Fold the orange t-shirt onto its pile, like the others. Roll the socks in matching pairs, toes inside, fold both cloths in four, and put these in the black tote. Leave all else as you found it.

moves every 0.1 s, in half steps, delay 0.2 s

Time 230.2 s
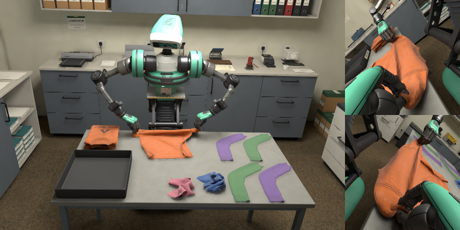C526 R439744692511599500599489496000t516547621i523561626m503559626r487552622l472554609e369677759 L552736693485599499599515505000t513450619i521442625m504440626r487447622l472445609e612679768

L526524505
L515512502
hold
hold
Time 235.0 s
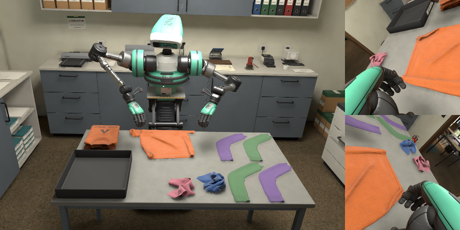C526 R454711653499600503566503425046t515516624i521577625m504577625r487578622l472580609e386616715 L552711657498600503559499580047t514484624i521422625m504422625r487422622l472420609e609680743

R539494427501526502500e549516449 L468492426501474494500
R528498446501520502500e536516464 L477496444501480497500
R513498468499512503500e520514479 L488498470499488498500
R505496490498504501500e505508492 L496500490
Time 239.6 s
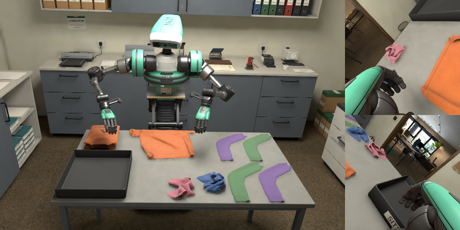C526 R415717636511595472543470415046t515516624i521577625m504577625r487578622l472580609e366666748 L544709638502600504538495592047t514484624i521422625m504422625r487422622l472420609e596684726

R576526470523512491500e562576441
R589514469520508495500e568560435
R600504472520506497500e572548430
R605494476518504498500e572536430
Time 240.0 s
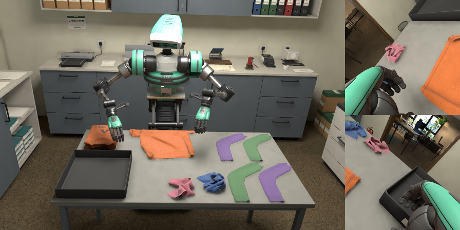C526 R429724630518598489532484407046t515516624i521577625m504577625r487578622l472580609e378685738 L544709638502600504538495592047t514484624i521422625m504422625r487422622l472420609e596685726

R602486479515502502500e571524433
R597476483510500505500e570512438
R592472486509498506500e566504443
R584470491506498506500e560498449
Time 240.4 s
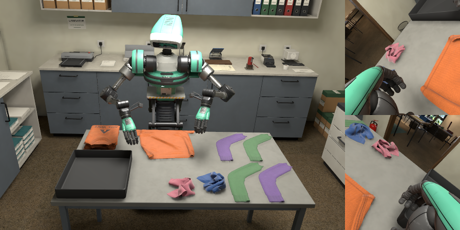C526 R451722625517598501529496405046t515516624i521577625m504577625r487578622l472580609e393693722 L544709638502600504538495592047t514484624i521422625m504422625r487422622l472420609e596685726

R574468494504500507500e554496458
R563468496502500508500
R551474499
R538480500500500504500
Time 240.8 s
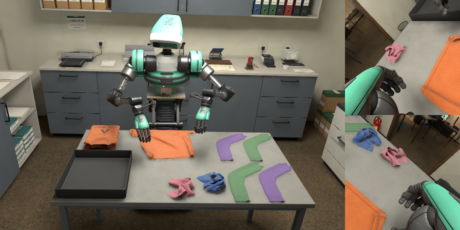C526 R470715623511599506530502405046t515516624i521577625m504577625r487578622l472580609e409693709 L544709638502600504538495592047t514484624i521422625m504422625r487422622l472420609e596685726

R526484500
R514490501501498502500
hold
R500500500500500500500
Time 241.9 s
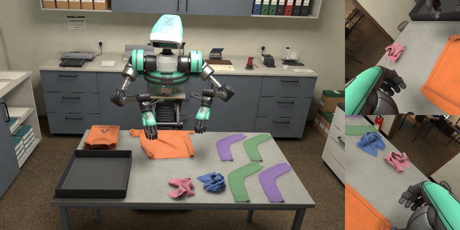C526 R476712623509599507531504405046t515516624i521577625m504577625r487578622l472580609e413691706 L544709638502600504538495592047t514484624i521422625m504422625r487422622l472420609e596685726

R525546494501504494500i500499500m500499500r500499500l500499500 L432548462502488511500r500501500l501501500
R525548494501504494500 L434552461500484512500
R523546495501502494500t500501500 L441552466501484513500t500499500l500501500
R517546497501502494500 L454552474501484513500
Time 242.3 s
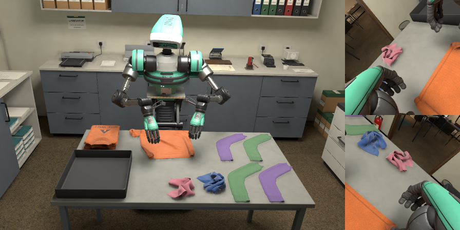C526 R480720622512599507528504404045t515517624i521577625m504577625r487578622l472580609e417694707 L531719631494600506530496595045t515483624i521423625m504423625r487422622l472420609e584690719

R512546497500504496500 L467550480500484512500
R508544498500504496500 L479550489501488509500
R503544501 L490550495501490509500
R501544502501502497500 L496552498
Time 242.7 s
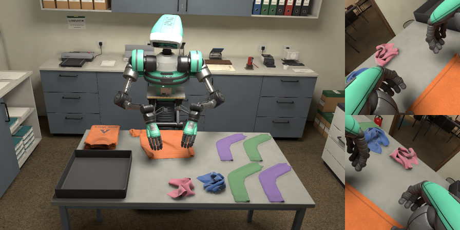C526 R484730621516598508526503404044t515517624i521577625m504577625r487577622l472579609e420697708 L521730625485599507519496598044t515483624i521423625m504423625r487423622l472421609e576695718

R501544502 L500550500
R500540500 L500544500
R500532500 L500534500
R500526500 L500528500
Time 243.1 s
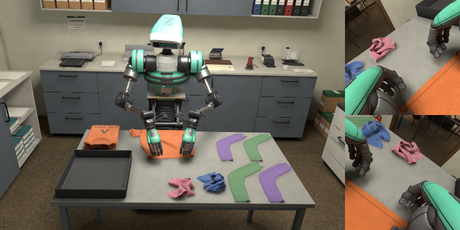C526 R484739621518598508525504403044t515517624i521577625m504577625r487577622l472579609e421699710 L520740625481598507516496599044t515483624i521423625m504423625r487423622l472421609e575697720

R500522500 L500522500
R498518501 L501516502
R499512503 L500512500
R501506502
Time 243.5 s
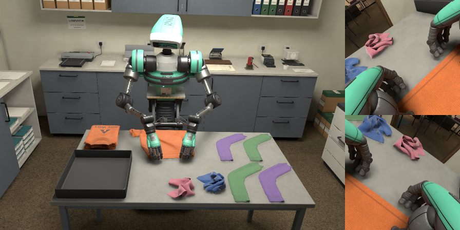C526 R484745621518598508525503403044t515517624i521577625m504577625r487577622l472579609e422700711 L520746625482598506516497599044t515483624i521423625m504423625r487423622l472421609e574699721

R500506500 L500504500
hold
hold
Rt500503500i500497500m500498500r500497500l500497500 Lt500497500i500502500m500502500r500503500l500502500
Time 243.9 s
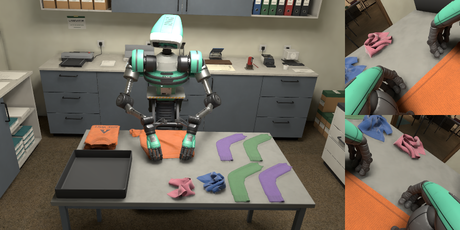C526 R484746621518598507525503403044t515517624i521577625m504576625r487577622l472579609e422701711 L520748625482598506516497599044t515483624i521423625m504424625r487423622l472421609e573699721

Rt501504500i499498500m500499500r500494500l500494500 Li500501500m500500501r500505500l500505500
Rt501512498i499494499m500497500l500494500 Lt500488498i500506500m500503500l500505500
Rt502520495i499490498m500494499r500495500l500496500 Lt501479495i499511498m500506499r500504500l500504500
R499504503t501518495i500490498m500493499r500497500l500497500 Lt502478495i499512498m500507499r500503500l500503500
Rt499491502i501503501m500500501r500503500l500503500 Lt499509502i500497501m500500501r500498500l500498500
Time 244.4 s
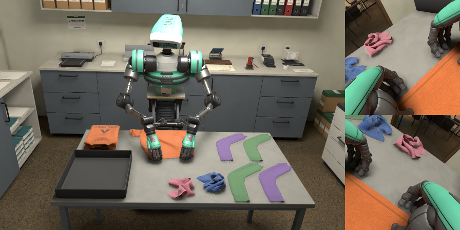C526 R484746621518598507525502403033t516525623i521572625m504574625r487572621l472573609e422701711 L520748625482598506516497599034t515475624i521427625m504425625r487428622l472426609e573699721

Rr500504500 Lt499517504
Rt499489503i500504501m500500501r500501500l501500500 Lt499513503i501496501m500500501r500501500l501500500
Rt500498501l500498500 Ll500502500
Rt500503500i500498500m500498501 Lt500497500i500503500m500502501
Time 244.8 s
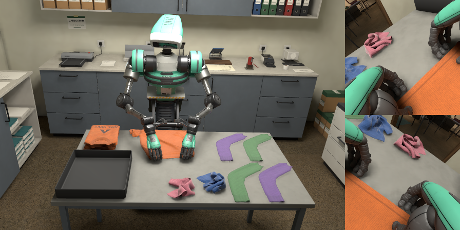C526 R484746621518598507525503403033t515523624i521572625m504571625r487573621l472575609e422701712 L520748625482598506516497599033t515476624i521428626m504429625r487427621l472425609e573699721

Rt500503500i500496500m500496500r500496500l500496500 Lt500496500i500501500m499500500r500505500l500506500
Rt500505499i500499500m500499500r500494500l500495500 L499504503t501488497i500505499m500502499r500505500
Rt501512497i500495499m500498499r500494500l500495500 Lt502479494i499511498m500505499r500505500l500505500
Rt502519495i500492498m500496499r500496500 Lt502479493i499511497m500506499
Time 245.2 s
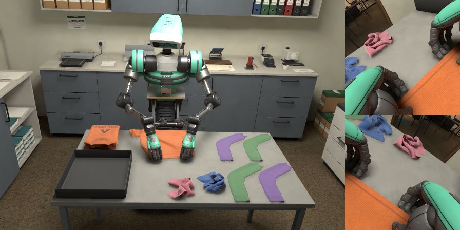C526 R484746621518598507525503403028t515525624i521568625m504568625r487570621l472571609e422701711 L520748625482598506516497599028t515474624i521431625m504430625r487432621l472430609e573699721

Rt501515496l500498500 Lt500490497i500506498r500503500l500502500
Rt501512496i500493498m500496499r500497500l500498500 Lt499499501i500502500m500503500r500504500l500503500
Rt501512495i499492498m500495499r500497501l500497500 Lt500499501i500502500m500503500l500504500
R498504501t501511495i499492498m500495499r500497501l500497500 Lt501494498i500505499m500504499r500503500
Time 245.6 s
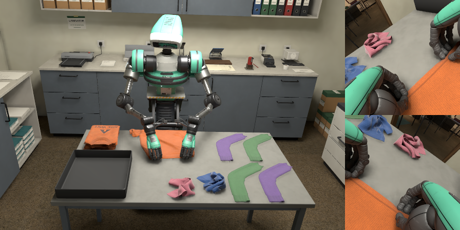C526 R484747621518598507525503403004t517543620i521561623m504564624r488565621l472567609e422701711 L520748625482598506516497599000t517454619i521441623m504436624r487436621l472434609e573699721

Rt501510496i500493498m500495499r500497500l500497500 Lt502486493i500510497m500507498r500503501l500503500
Rt501510496i500491497m500495499r500496500l500497500 Lr500503501l500503500
Rt502510496l500497500 L500504500t501488494i499510497m500504499
Rt502510496i499489497m500496500r500497500l500497500 Lt502488495i499511496m500503500r500503500l500502500
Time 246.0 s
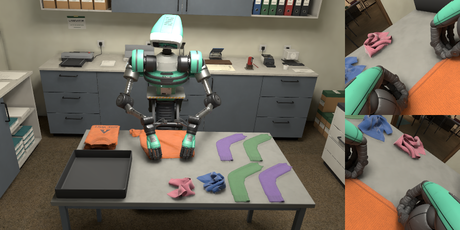C526 R484747621518598507525503403000t516550617i521558623m504559623r488561621l472563609e422701711 L520748625482598506516497599000t517451618i521443623m504442623r488440621l472438609e573699721

Rt502511495r500497500l500497500 Ll500502500
Ri499487496m500496499 Lt502488495i500512496m500503500r500503500l500503500
Rt502512494m501496499r500497500l501497500 Lt502487494i500513495m500503499
Rt502512494i500486495m501496499 Li499514495m500503499r500502500l501502500
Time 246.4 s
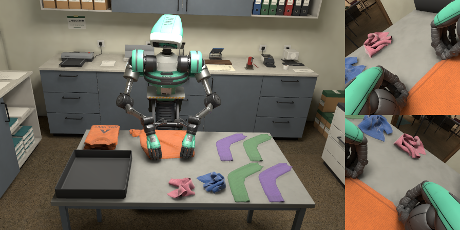C526 R484747621518598507525503403000t516551618i521558624m504556623r488557621l472559609e422701711 L520748625482598506516497599000t516449618i521442624m504445623r488443621l472441609e573699721

Rt502513494l500498500 L501502502t503486493i499514495m501504499r500502500l501502500
Ri499486494m500496498r500499501l500498500
Rt502514493i498486494m500495498r500498501 Li499515494
Li498515494m500504498r500501501l500501500
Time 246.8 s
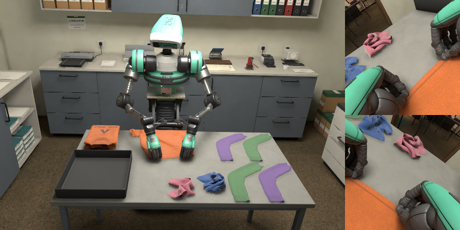C526 R484747621518598508525503403000t516552619i522557625m505555623r488555621l472556609e422701711 L520748625482598506516497599000t516448619i522443625m504446623r488446621l473444609e573699721

Lt502486492
Ri500485494 Li498515494
R500502500 L500502500l500501500
R501496497 L501496497m500504499
R500488496l500499500 L500488493
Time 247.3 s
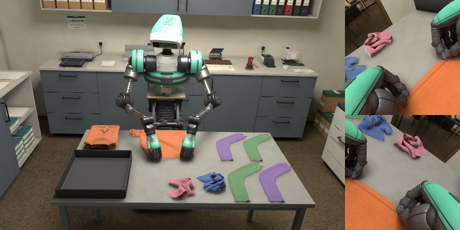C526 R484747621518598507525503403000t516552619i521557625m504555624r488553621l473555609e422701711 L520748625482598506516497599000t516448619i521443625m504447623r488448622l473445609e573699721

R501478490 L500478488
R501472486t501508497i498489496m500497499 L501470486t503485492i499516494r500501500
R501470483t500500501i498494498m500499500 L501468483t500511506i500500501m500499502r500503500l500503500
R501474486 L501474483t500509506i500504501m500502502r500505500l500505500
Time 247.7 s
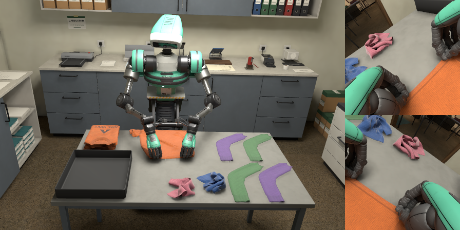C526 R484744620518598508525503403000t516552619i522557625m504555624r488553622l472555609e422700710 L520746624482598506516497599000t515448619i521443625m504447623r488447622l473446609e573698720

R500486493i499492498r500499500 L501486490t499506504i499505500r500505500
Rt501504499m500499500l500499500 Lt500502501i499506499m500501500r500499500l500499500
Rt501507497i499490497m500498500 Lt501487495i499508497m500503498
Rt500494504i500495500m500498501r500495500l500495500 Lt501487495
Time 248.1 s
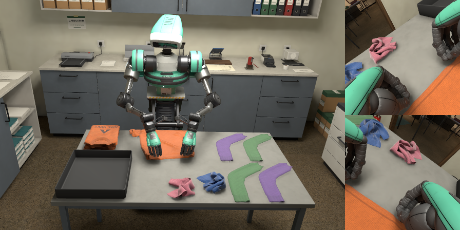C526 R484740617518598508525503403000t515550621i521558625m504554624r488553622l472554609e423698708 L521741620482598506516497599000t515457625i521445626m504448626r488452622l472450610e572696717

Ri500494500m500497501r500499500l500499500 Lt500496499i500503499m500501500
Ri500493499 Li500503499
R499500503t500506498i499491497m500497499 L499500503t501497499
R500500512t501509497i499492497 L499502510
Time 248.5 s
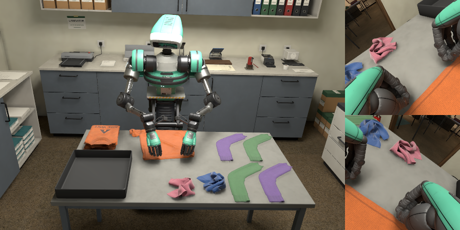C526 R484740617518598508525503403000t515545624i521556627m504552625r488550622l472551609e423698708 L521741620482598506516497599000t515455624i521446626m504449625r488449622l472447610e572696717

R499502522t500503499i500496499m500499500 L498502520
R500506531 L499506529
R498508534 L498508532
R499510529t500501499 L498510527
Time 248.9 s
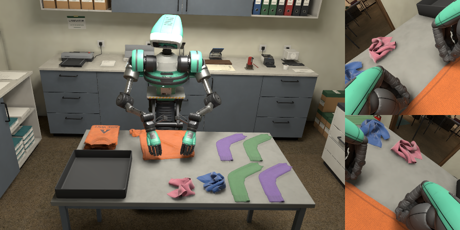C526 R484740619518598508525503403000t515545624i521554626m504551625r488551622l472553609e422699709 L520741622482598506516497599000t515456624i521446626m504449625r488449622l472447610e573697718

R500512519 L500512519
R500512512 L498514513
R498514508t500503499m500499499 L499514510
R499516506 L500514507t500497499i500503499
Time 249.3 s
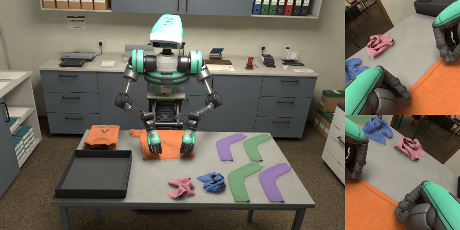C526 R484742625518598508525503403000t515544624i522554626m504551626r488551622l472553609e419702714 L520743628482598506516497599000t515456624i521446626m504449625r488449622l472447610e576699723

R500516504 L500516504
R500512504 L499514503
R499508503t501510497i499493497m500498499r500496500l500496500 L498508501t501496499i499503499r500504500l500502500
R500504500t502521491i498487494m501495497 L498504501t502485494i499509496m501504498l500504500
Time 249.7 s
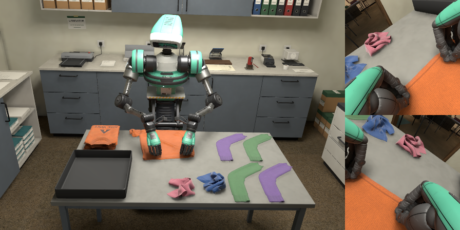C526 R484746626518598508525503403000t515544624i522553626m504550625r488551622l472553609e419703715 L520747630482598506516497599000t515456624i522446626m504449625r488449622l472447610e576701724

Rt504530485i498482491m501492496 Lt503474487i498515493m501507496
Lt504471485i498517492m501507496
hold
Lm500507496
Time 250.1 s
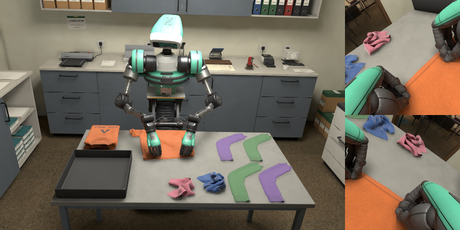C526 R484746627518598508525503403000t514547623i521554626m504550625r488547622l472549609e419703715 L520747630482598506516497599000t515453623i521446626m504450625r488453622l472450610e576701724

hold
L502500499
R500502493 L502500492
R501502486 L502500485
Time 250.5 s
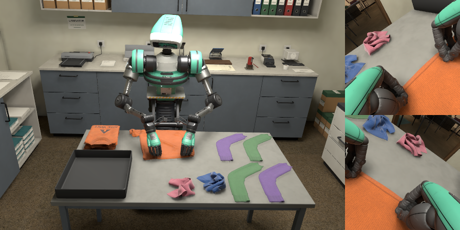C526 R484746627518598508525503403000t514549623i521554626m504550625r488547622l472549609e419703715 L520747630482598506516497599000t513452623i517445626m503450625r488453622l472451610e575701724

R503500477 L501502476
R502500473 L502500468
R502502468 L502500466
R502502468 L501500467
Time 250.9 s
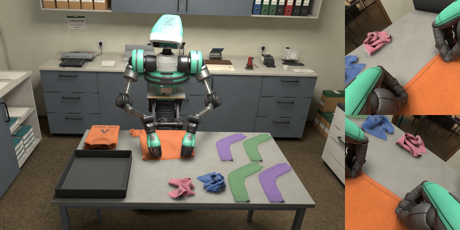C526 R484746624518598508525503403000t514549623i521554626m504550625r488546622l472549609e421702713 L520748627482598506516497599000t513452623i517445626m503450624r488454621l472451610e574700722

R503500470 L503500467
R503500470 L503500467
R502502468 L502502466
R503502467 L501500467
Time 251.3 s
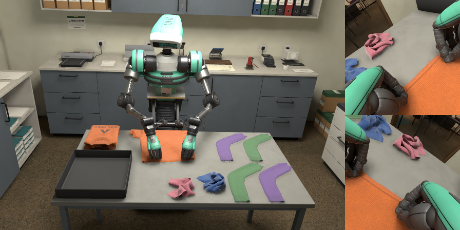C526 R485746617518598508525503403000t514549623i521554626m504550625r488546621l472549609e426698708 L521748619482598507516496599000t513452623i517445626m503450624r488454621l472451610e569697716

R503502470 L502500468
R503502470 L502502466
R502500468 L502500466
R503502470 L502500468
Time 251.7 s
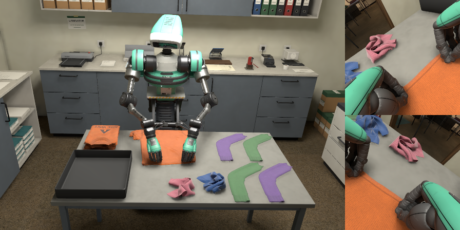C526 R485746611518598508525503403000t515549623i521554626m504550625r488546621l472549609e429695705 L521748613482598507516496599000t513452623i517445626m503450624r488454621l472451610e565694712

R503502470 L503502467
R503502470 L502502466
R503502470 L502500466
R503502470 L501500467
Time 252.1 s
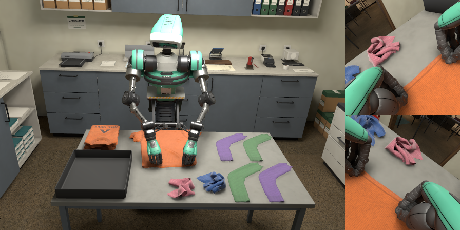C526 R486746604518598508525503403000t515549623i521554626m504550625r488546621l472549609e435690700 L522748606481598507516496599000t513452623i517445626m503450624r488455621l472451610e560690706

R501502476 L500502474
R501502483 L501502483
L502500492
hold
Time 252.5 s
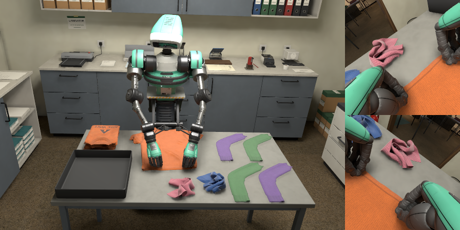C526 R486746598518598508525503403000t515549623i521554626m504549624r488546621l472549609e442683695 L522748599481598507516497599000t513452623i517445626m503450624r488455621l472451610e552682701

hold
hold
hold
R499490498 L501490497
R497478499 L502476499
